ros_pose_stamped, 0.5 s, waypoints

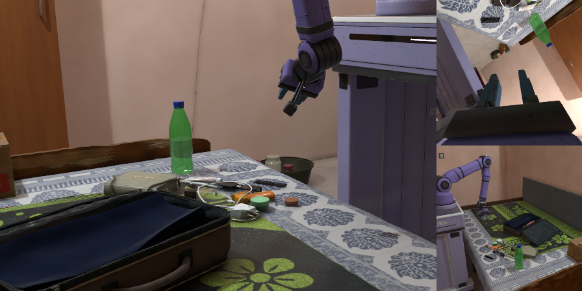R 569 -116 294, -11 -81 -57, 87 -36 34, 35. Camera 1316 1106 511, -40 -89 -23, -91 42 -4
pose: {position: {x: 0.5687, y: -0.1160, z: 0.2942}, orientation: {x: 0.776, y: 0.428, z: -0.278, w: 0.371}}
gripper: {position: 0.0351}

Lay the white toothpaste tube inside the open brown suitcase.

pose: {position: {x: 0.5666, y: -0.1565, z: 0.2345}, orientation: {x: 0.916, y: 0.207, z: -0.256, w: 0.227}}
